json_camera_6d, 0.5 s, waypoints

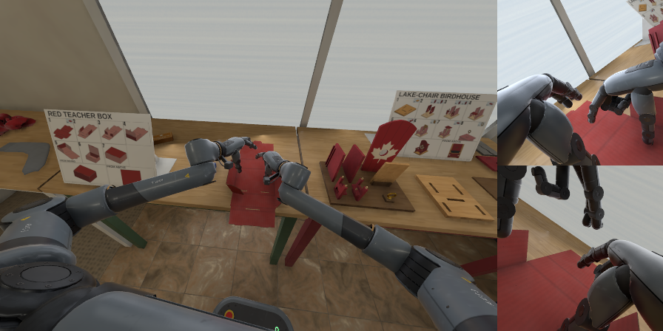R 61 8 726, -28 37 88, -21 -92 32, 62, tips 17 -7 123, 28 99 125, 6 44 75, -13 40 67. L -10 -31 664, 38 48 79, -46 84 -29, 96, tips 17 11 123, 29 -104 124, 6 -105 125, -13 -40 67. Base. Head 11 46. Camera 565, 0 -70 -72
{"right": {"position": [0.061, 0.008, 0.726], "rotation": [-0.937, 0.097, -0.334, -0.211, -0.922, 0.324], "gripper": 0.062, "thumb": [0.017, -0.007, 0.123], "index": [0.028, 0.099, 0.125], "middle": [0.006, 0.044, 0.075], "ring": [-0.013, 0.040, 0.067]}, "left": {"position": [-0.010, -0.031, 0.664], "rotation": [0.805, 0.254, -0.536, -0.456, 0.843, -0.286], "gripper": 0.096, "thumb": [0.017, 0.011, 0.123], "index": [0.029, -0.104, 0.124], "middle": [0.006, -0.105, 0.125], "ring": [-0.013, -0.040, 0.067]}, "base": [0.000, 0.000, 0.000], "head": [0.200, 0.799]}

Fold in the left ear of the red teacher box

{"right": {"position": [0.060, 0.012, 0.732], "rotation": [-0.937, 0.092, -0.337, -0.204, -0.927, 0.314], "gripper": 0.060, "thumb": [0.019, -0.005, 0.124], "index": [0.028, 0.099, 0.125], "middle": [0.006, 0.044, 0.075], "ring": [-0.013, 0.040, 0.067]}, "left": {"position": [-0.039, -0.030, 0.670], "rotation": [0.635, 0.405, -0.658, -0.727, 0.602, -0.330], "gripper": 0.087, "thumb": [0.017, 0.004, 0.124], "index": [0.029, -0.099, 0.125], "middle": [0.006, -0.100, 0.125], "ring": [-0.013, -0.040, 0.068]}, "base": [0.000, 0.000, 0.000], "head": [0.201, 0.799]}
